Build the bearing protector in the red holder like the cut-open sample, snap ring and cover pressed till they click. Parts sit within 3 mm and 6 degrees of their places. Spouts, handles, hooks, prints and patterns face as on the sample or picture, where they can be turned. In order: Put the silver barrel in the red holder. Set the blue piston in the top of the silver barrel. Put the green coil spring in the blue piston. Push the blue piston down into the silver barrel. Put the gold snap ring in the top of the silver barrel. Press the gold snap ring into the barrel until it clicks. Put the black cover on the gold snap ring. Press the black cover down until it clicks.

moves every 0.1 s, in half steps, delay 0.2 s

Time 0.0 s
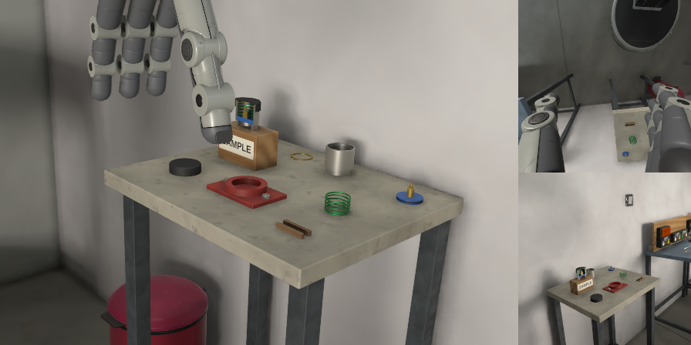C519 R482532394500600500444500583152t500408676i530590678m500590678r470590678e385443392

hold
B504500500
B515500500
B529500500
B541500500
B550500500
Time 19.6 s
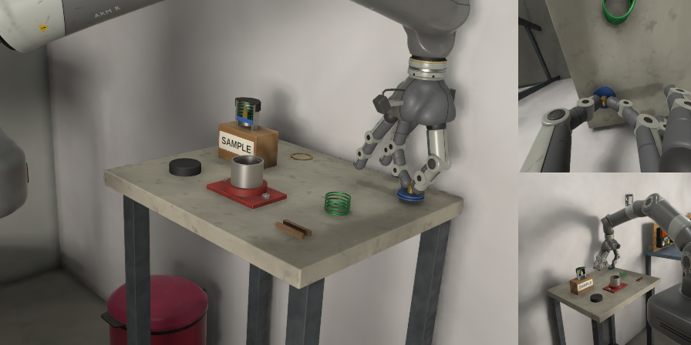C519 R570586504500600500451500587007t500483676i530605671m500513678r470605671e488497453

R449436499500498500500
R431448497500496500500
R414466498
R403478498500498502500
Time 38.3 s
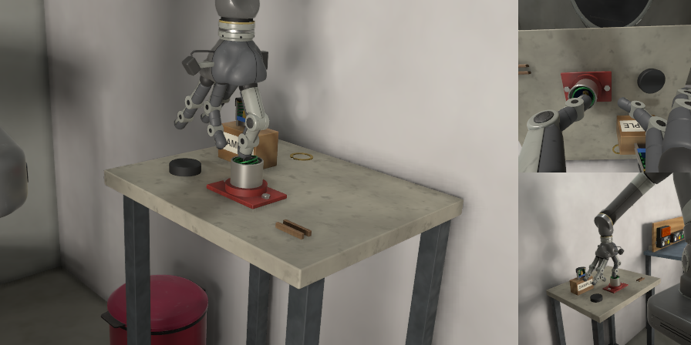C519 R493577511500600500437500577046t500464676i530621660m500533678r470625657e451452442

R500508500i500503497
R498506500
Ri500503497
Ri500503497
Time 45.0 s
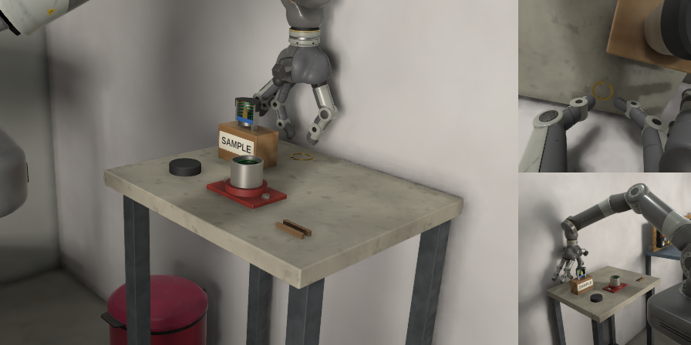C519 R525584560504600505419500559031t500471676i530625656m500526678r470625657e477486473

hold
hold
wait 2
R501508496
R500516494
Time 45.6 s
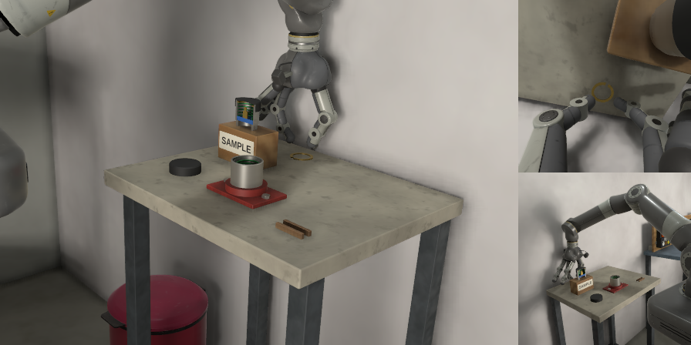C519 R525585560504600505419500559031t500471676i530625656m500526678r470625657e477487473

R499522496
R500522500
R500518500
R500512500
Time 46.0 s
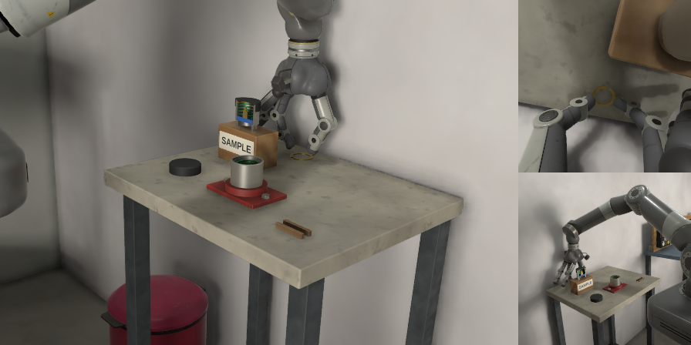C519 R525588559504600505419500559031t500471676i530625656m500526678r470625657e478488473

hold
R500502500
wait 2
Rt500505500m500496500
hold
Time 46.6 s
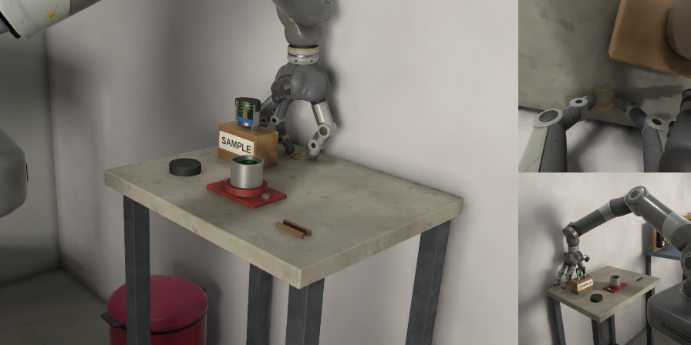C519 R525591559505600505419501559031t500472676i530625656m500526678r470625657e478489473

Rt500505500m500496500
Rt500505500m500496500
Rt500505500m500496500
Rt500502499i500499501m500497499
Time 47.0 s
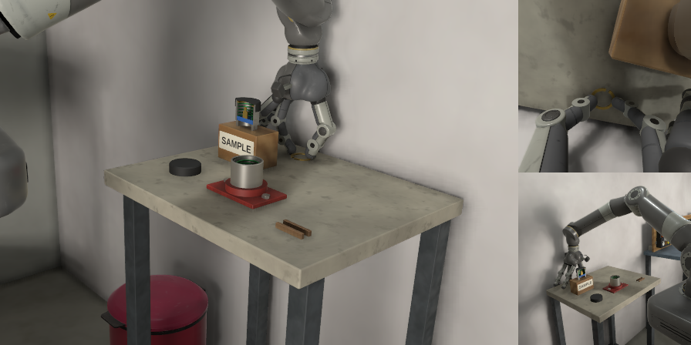C519 R525591559505600505419501559024t500476676i530625656m500522678r470625657e478489473

Rt500505498i500493506m500493497r500496504
Rr500493506
Ri500493506r500493506
Ri500492506r500492506
Ri500492506r500492506
Ri500492506r500492506
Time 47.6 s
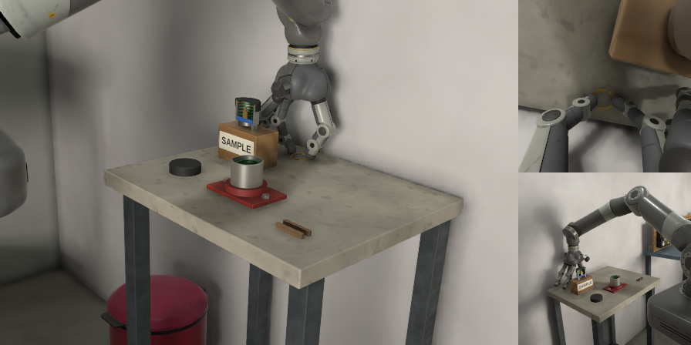C519 R525591559505600505419501559024t500476676i530619662m500522678r470619662e478489473

Ri500492505r500492505
R500488500
R500466500
R500438498i500495503r500496502
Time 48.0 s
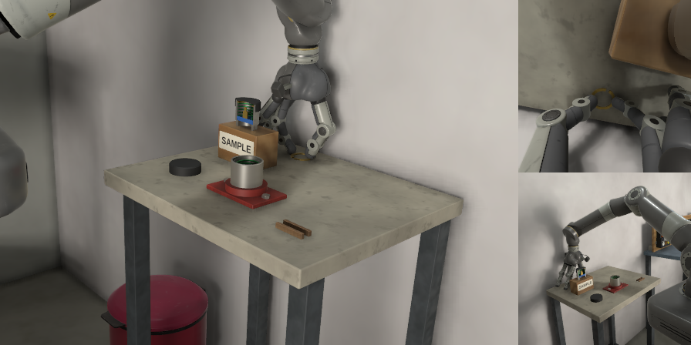C519 R525591559505600505419501559024t500476676i530609669m500522678r470610669e478489473

R499414498i500495503r500495502
R497400495
R495394488r500497502
R489400477
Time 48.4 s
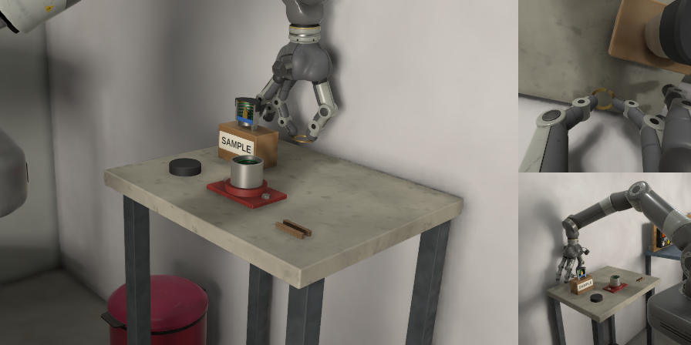C519 R525579559505600506419501558024t500476676i530603673m500522678r470603672e475483472

R482410464500500502500e475452462
R476430448e474452448
R471456435
R464478425
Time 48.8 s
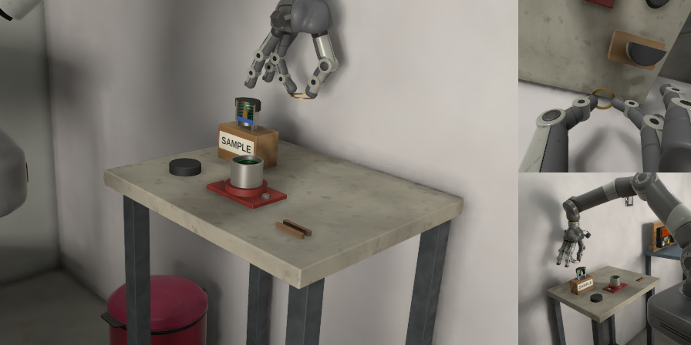C519 R523559555505600506419500558024t500476676i530601674m500522678r470601674e469472466

R458492413
R455498404
R453500403
R454502406
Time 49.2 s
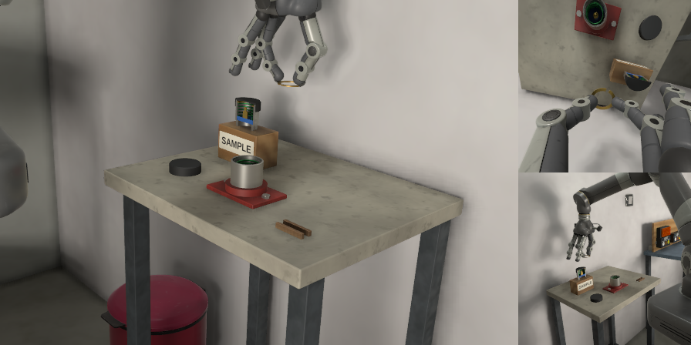C519 R515550537505600506419500558024t500476676i530601674m500522678r470600674e460459452

R456506406e431458445
R459522411e440468454
R464548425500500502500
R474570448
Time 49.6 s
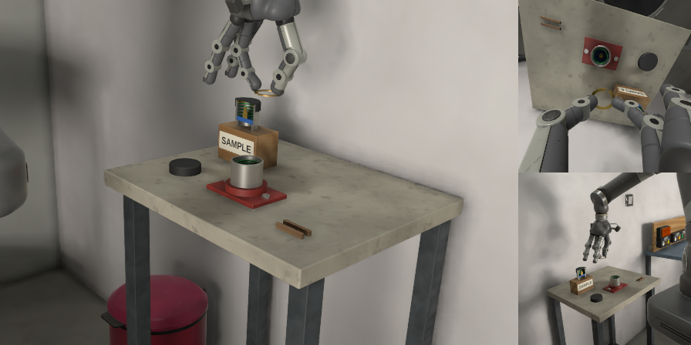C519 R505551516505600506419500558024t500476676i530601674m500522678r470600674e445448438

R487584472
R495578488
R499558498
R498532500
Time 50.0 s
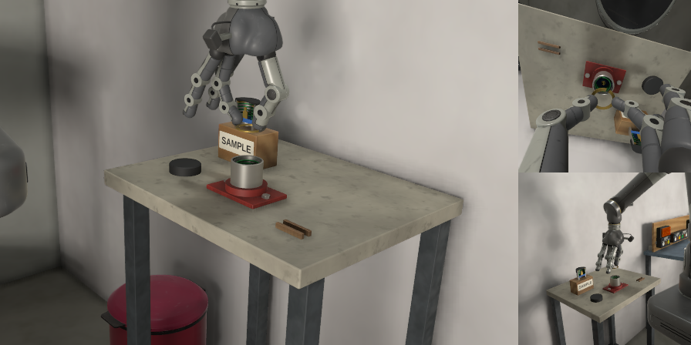C519 R499565503504600506419500558024t500476676i530601674m500522678r470600674e441447433

hold
R500500500
hold
hold
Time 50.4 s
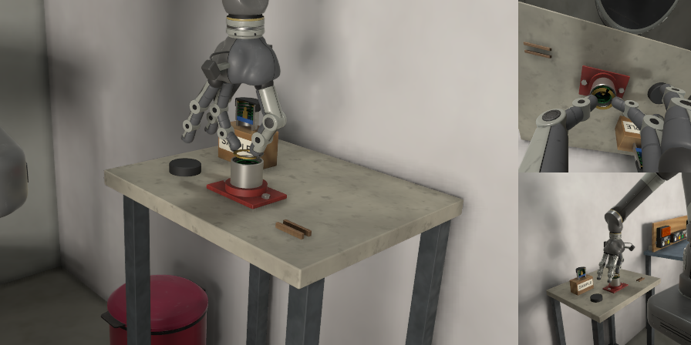C519 R498574503504600506419500558024t500476676i530601674m500522678r470600674e446449434

hold
R500502500
R501508502
R501510502
R502510500
R500508500
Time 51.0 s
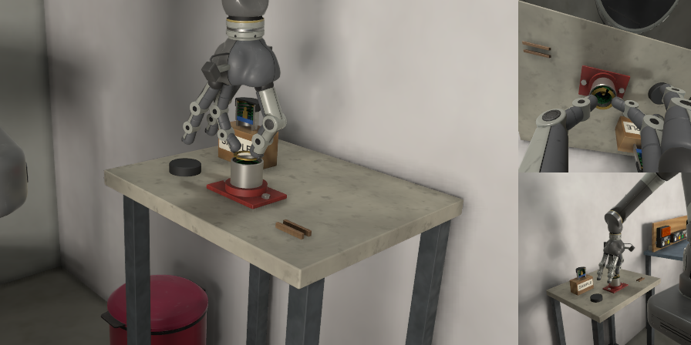C519 R498574503504600506419500558024t500476676i530601674m500522678r470600674e447450434

hold
hold
Rm500493498
Rt500503499i500506497m500495499r500506496
Rt500499499i500515491m500500499r500515491
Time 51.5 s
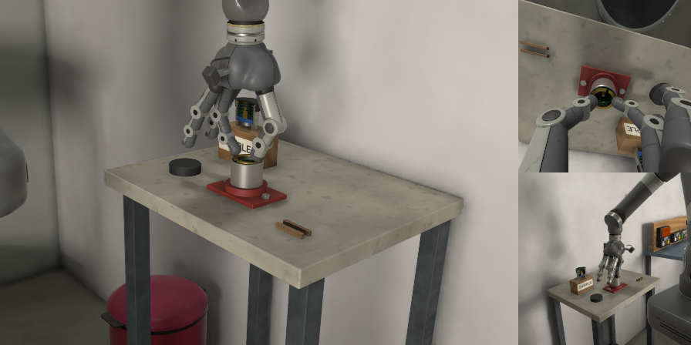C519 R499576503504600506419500558024t500476676i530601674m500523678r470600674e448450434

Rt500497500i500516489m500503500r500516490
Rt500497500i500512491r500516489
hold
Ri500506495r500507494
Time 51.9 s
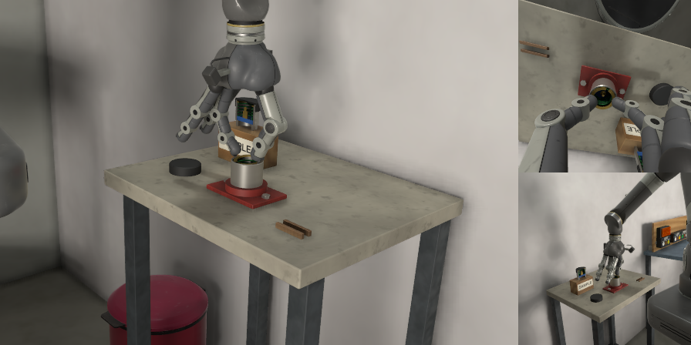C519 R499576503504600506419500558026t500474676i530615665m500524678r470615665e448450434

R500498500r500505496
R500496500r500504496
Ri500505496
Ri500505496r500503497
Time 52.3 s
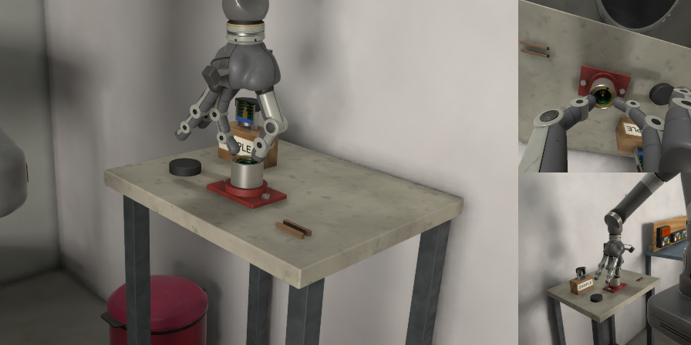C519 R499576503504600506419500558029t500473676i530617664m500525678r470623659e448450434

Ri500505496r500503497
Ri500505495
R500500500498500500500t500504500m500496500
R502498500490500499500t500505500i500503497
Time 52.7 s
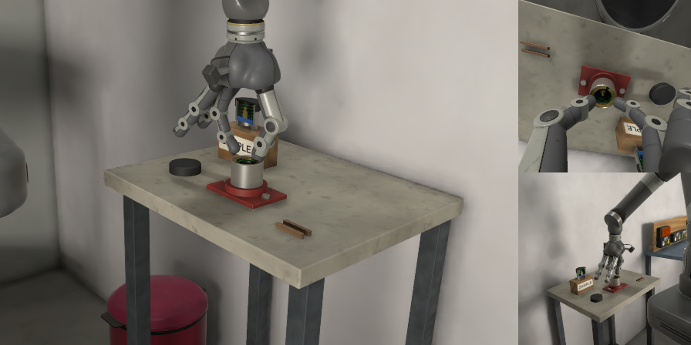C519 R499575503504600506419500558029t500473676i530621660m500525678r470621660e448450434

R502498500484500500500t500505500m500495500
R501500502t500501500m500499500
R500502500496500501500t500506498i500502498m500491497r500502498
R500502498t500502500i500504496m500498500r500504496
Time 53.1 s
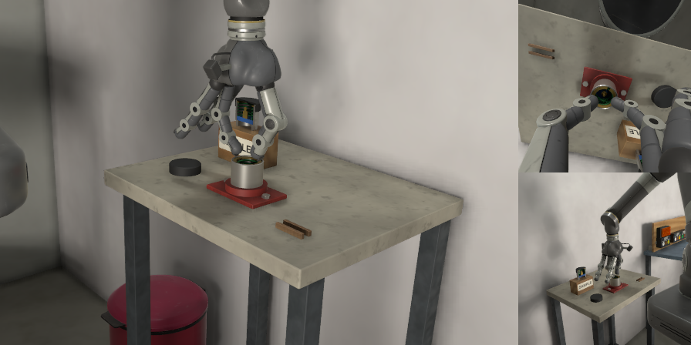C519 R499575503504600499419504558021t500477676i530621661m500521678r470621661e449451437

Rt500505499i500503498m500492498r500503497
R500504500t500499501i500505496m500503502r500505495
Ri500505496m500502501r500503497
R500504500r500503497
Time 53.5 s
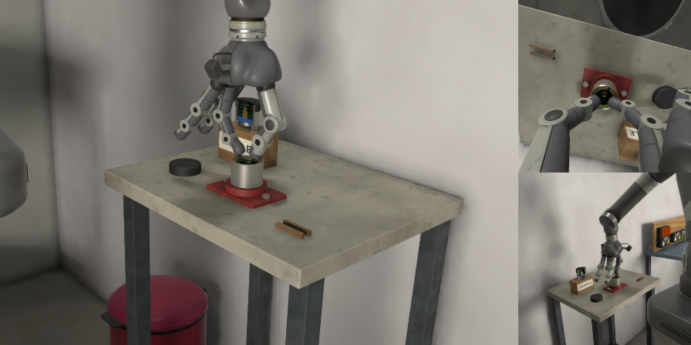C519 R499576503504600497419505558011t500481675i530621660m500515677r470619662e450451438

R500504500i500501499r500503497
R500506500r500503497
Rr500503497
R498504500
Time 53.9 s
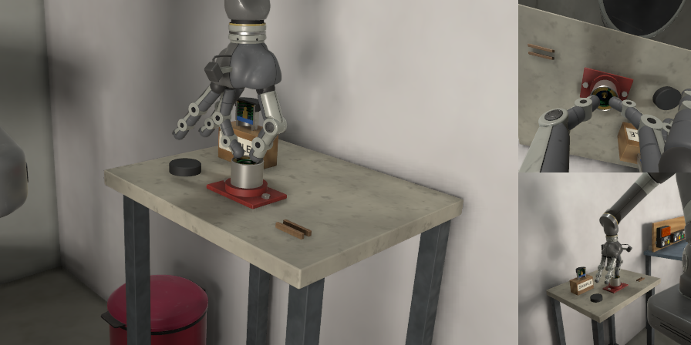C519 R499577503504600497419505558015t500479676i530625657m500518678r470617663e450452438

R498506500m500501501r500505496
R500508500m500502501r500506495
R500510500500500500500
R500512500r500505496
R498514500r500505496
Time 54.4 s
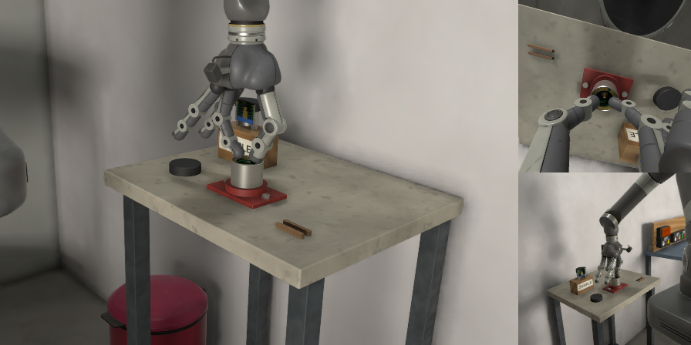C519 R499577503504600497419505558015t500479676i530625657m500517677r470618663e450452439

R498514500m500503502r500505496
R498516500m500504502r500504496
R498518500
R500520500t500499501m500505502r500503497
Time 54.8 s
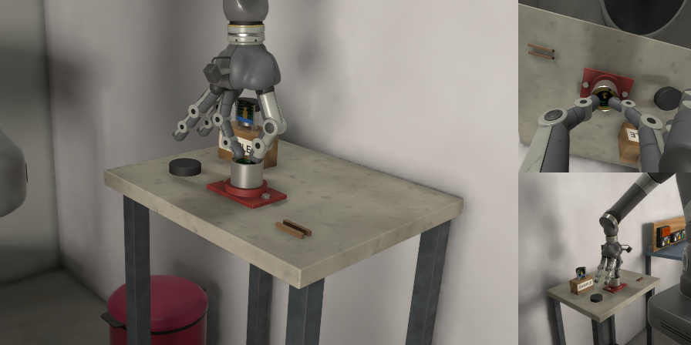C519 R499577503505600497419506558014t500480675i530625657m500517677r470622659e450452439

R500522500r500503497
Rm500506503
R498524500
R498526500t500498502m500507504
R498528500r500503497
R499530498m500508504
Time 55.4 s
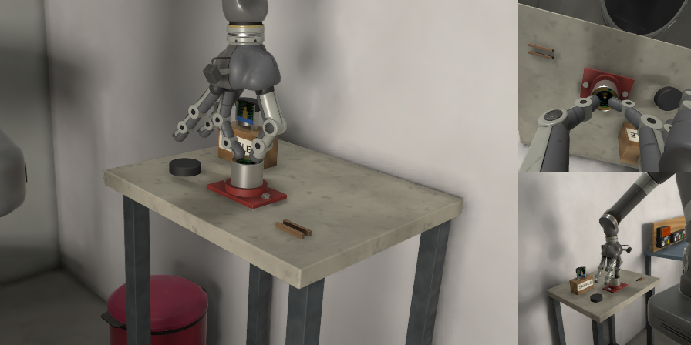C519 R499577503505600497419506558014t500480675i530625657m500517677r470620661e450452439

hold
Rm500509504r500503497
Rt500497502m500510504
Rr500503497
R498528500t500492503m500515504r500507494
R498518500t500482502m500526503r500507494
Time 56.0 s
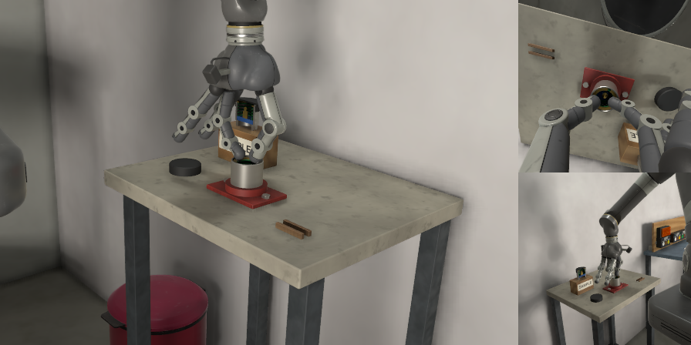C519 R499577503506600497419506558013t500480675i530625657m500516677r470618663e450452439

R498506500t500470501m500538501r500508493
R498492500t500464501m500550499r500503497
R500476500t500457499m500552499
R496456507501500502500t500481499m500537496
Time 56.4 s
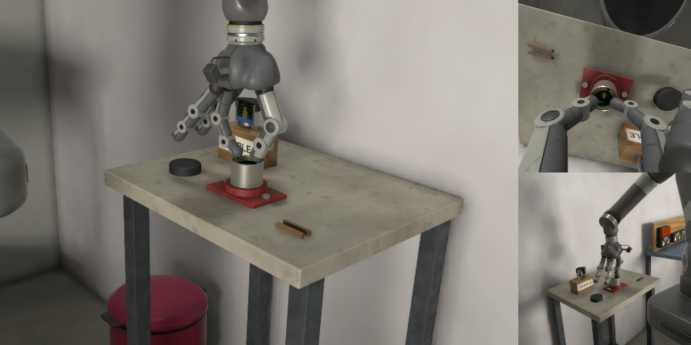C519 R499577503505600497419506558034t500470675i530625657m500527676r470625657e450451439

R486438513501500502500t500499500m500496501
R460454533501500502500t500509501m500480503e474484504
R439480554501500502500m500478503
R427498566501500502500t500505500m500487500
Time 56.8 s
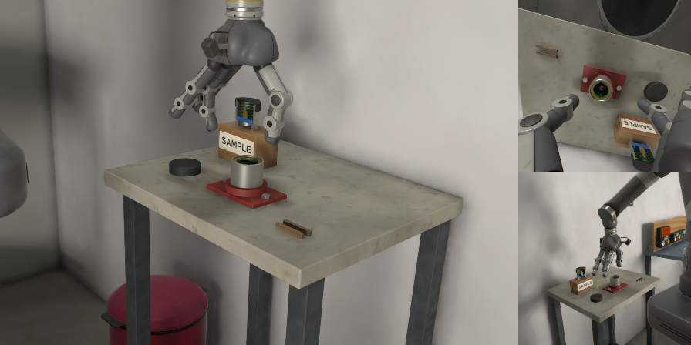C519 R496566506503600498419504558097t500445675i530625657m500564677r470625657e444448438

R420506568501500502500m500494500
R426522564503500505500
R436540558
R454560542
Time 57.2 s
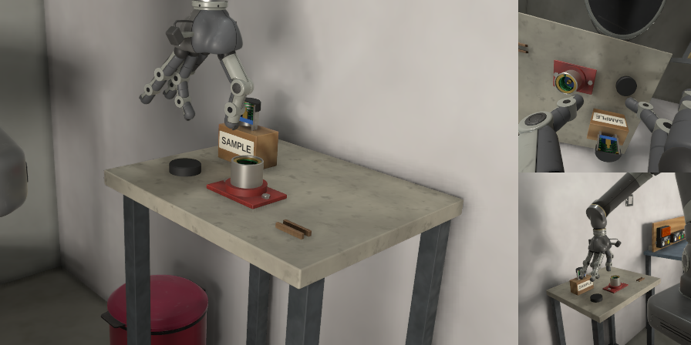C519 R480566520502600499419502558073t500451676i530625657m500547678r470625657e442447444

R469572525
R485562511
R497544503
R500522500
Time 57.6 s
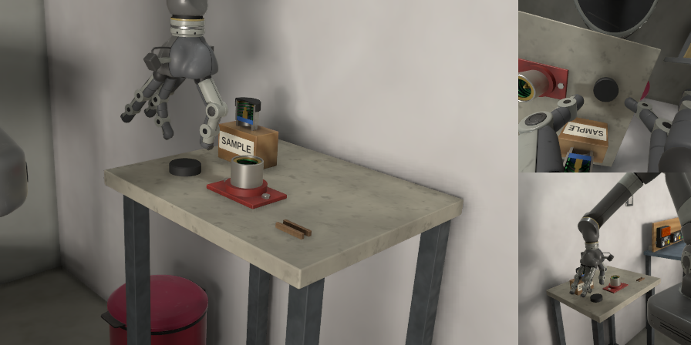C519 R470580529500600499419501558072t500451676i530625657m500546678r470625657e449451452

hold
hold
hold
hold
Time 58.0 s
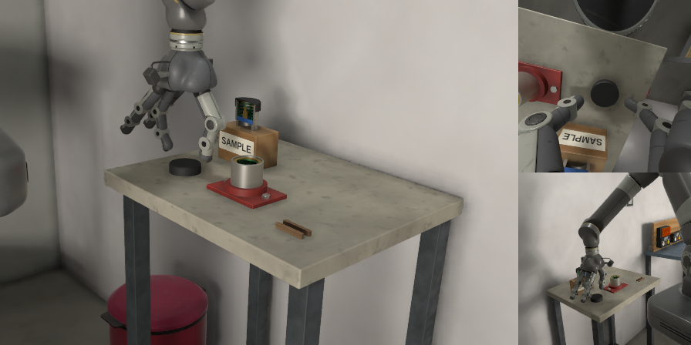C519 R470584529500600500419500558072t500451676i530625657m500546678r470625657e452453454

R499510498
R499520498
R500526500
R500528500
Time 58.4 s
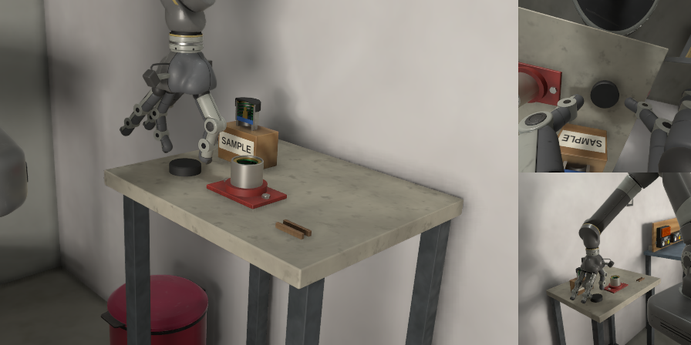C519 R470586528500600500419500558072t500451676i530625657m500546678r470625657e452454454

R500524500
R500516500
hold
R498502500
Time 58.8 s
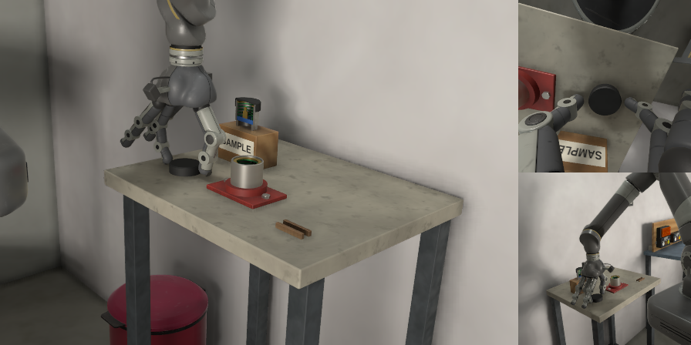C519 R470591528500600500419500558072t500451676i530625657m500546678r470625657e455456456

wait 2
Rt500504500m500496500
Rt500505500m500495500
Rt500505500m500495500
Rt500505500m500495500
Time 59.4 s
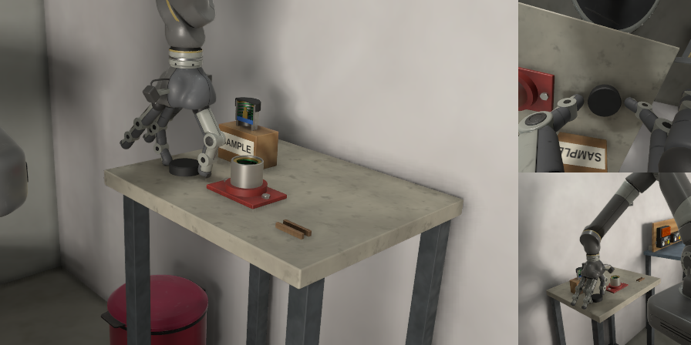C519 R470591529500600500419500558071t500452676i530625657m500546678r470625657e455456456

Rt500505500m500495500
Rt500505500m500495500
Rt500505500m500495500
Rt500505500m500495500
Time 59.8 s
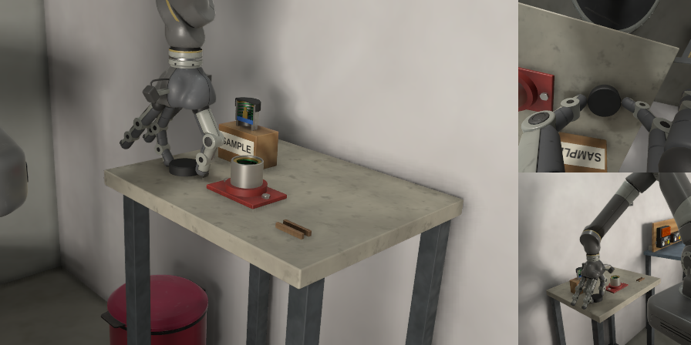C519 R470591528500600500419500558060t500457676i530625657m500541678r470625657e455456456

Rt500502500i500499501m500495499r500499501
Rt500504499i500495504m500491498r500493506
Rt500505499i500493506m500490498
Rt500506499i500493506m500489498r500492506
Ri500492506m500490498r500492506
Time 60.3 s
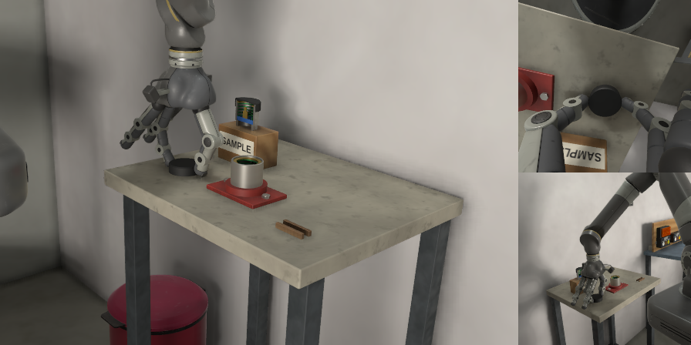C519 R470591528500600500419500558055t500460676i530624658m500538678r470623658e455456456

Ri500492506r500492506
Ri500492506r500492505
R502496500i500492505r500492505
R502478500i500492505r500492505
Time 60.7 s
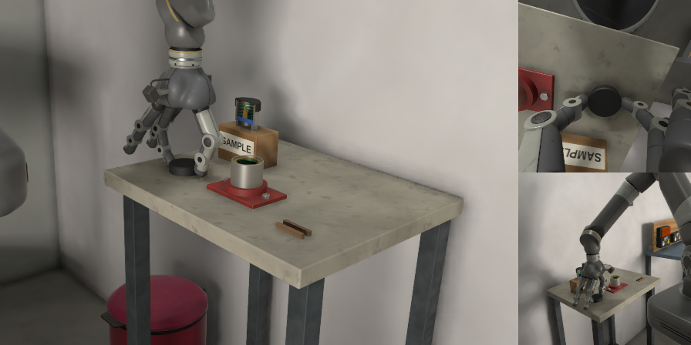C519 R470591528500600500419500558054t500460676i530614666m500538678r470613666e455456457

R503456497r500492505e483484477
R511432488i500494503r500492505
R524422479
R542432465i500495502r500496502
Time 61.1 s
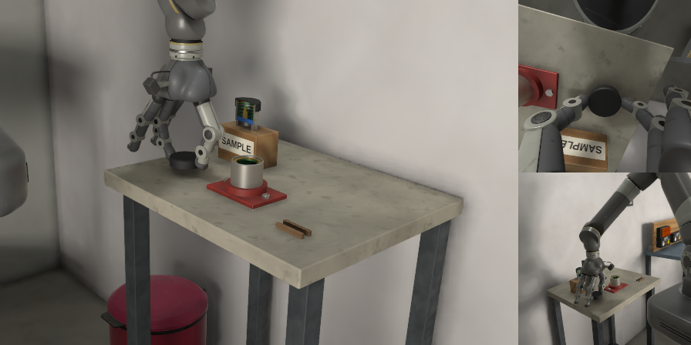C519 R470588528500600500419500558054t500460676i530606671m500538678r470605671e453454454

R558452451i500495502r500499500
R571474440i500495502r500499500
R579490434i500496502r500499500
R577502433r500497501
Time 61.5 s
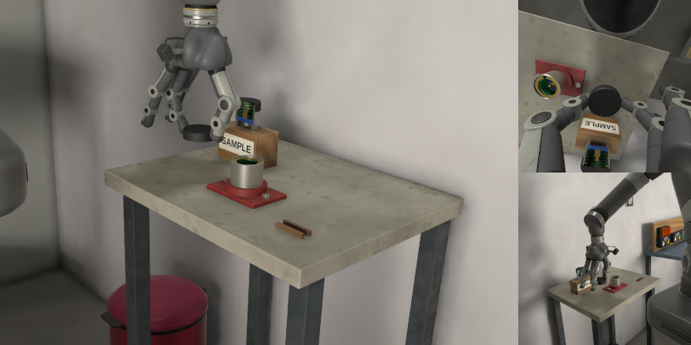C519 R479572521500600500419500558054t500460676i530598675m500538678r470597676e445449445

R569508439
R550514457
R529518476
R513512489
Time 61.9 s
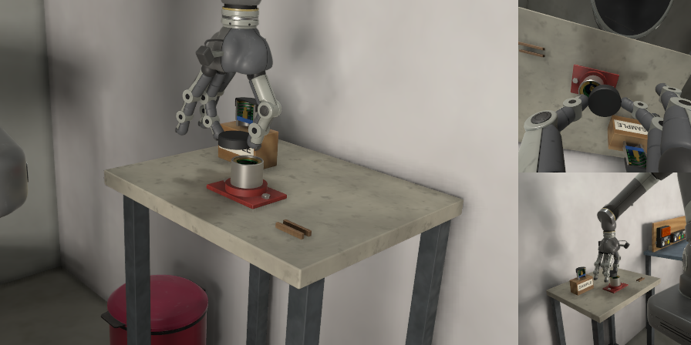C519 R496571506500600500419500558054t500460676i530595676m500538678r470595676e448450438

Re506504493
hold
hold
hold
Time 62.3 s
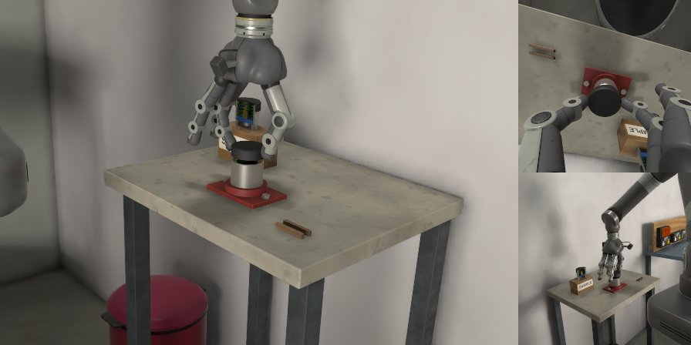C519 R500574503500600500419500558054t500460676i530595676m500538678r470595676e451452436

R500502502
R500504502
R500508502
R498510500
